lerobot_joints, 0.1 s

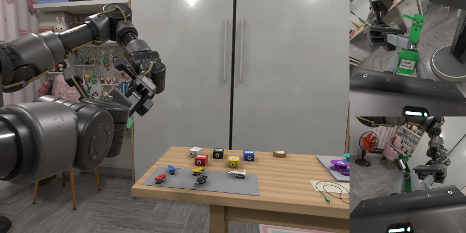R joints 78 13 -90 101 -5 29 -147, 380 177 274, -47 88 1, 65 33 69, 15. L joints -42 128 17 124 12 41 -145, 405 195 247, -13 -89 -44, -71 39 -58, 40. Torso joints 637. Camera 674 -374 348, -23 96 -15, 97 23 0
{"right_j1.pos": 78.3, "right_j2.pos": 13.0, "right_j3.pos": -89.8, "right_j4.pos": 101.1, "right_j5.pos": -5.5, "right_j6.pos": 29.2, "right_j7.pos": -146.5, "right_grip.pos": 14, "left_j1.pos": -41.7, "left_j2.pos": 127.9, "left_j3.pos": 16.6, "left_j4.pos": 124.2, "left_j5.pos": 12.0, "left_j6.pos": 40.7, "left_j7.pos": -144.6, "left_grip.pos": 36, "t1.pos": 637.2}

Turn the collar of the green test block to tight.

{"right_j1.pos": 65.8, "right_j2.pos": 14.7, "right_j3.pos": -87.5, "right_j4.pos": 106.8, "right_j5.pos": 4.6, "right_j6.pos": 19.0, "right_j7.pos": -151.9, "right_grip.pos": 0, "left_j1.pos": -41.7, "left_j2.pos": 127.5, "left_j3.pos": 16.6, "left_j4.pos": 124.0, "left_j5.pos": 12.2, "left_j6.pos": 41.1, "left_j7.pos": -144.4, "left_grip.pos": 0, "t1.pos": 637.4}
